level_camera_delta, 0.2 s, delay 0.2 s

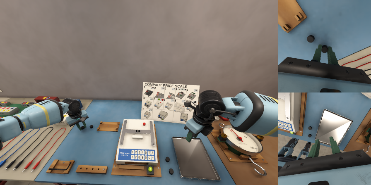R 248 417 255, 0 100 1, 88 0 48, 33. L -402 571 422, 0 100 0, -74 -1 -68, 20. Base. Camera 602, 0 55 84, 100 0 0

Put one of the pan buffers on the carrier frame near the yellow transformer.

R500500500500500500499 L565463468499519499480 B500500500
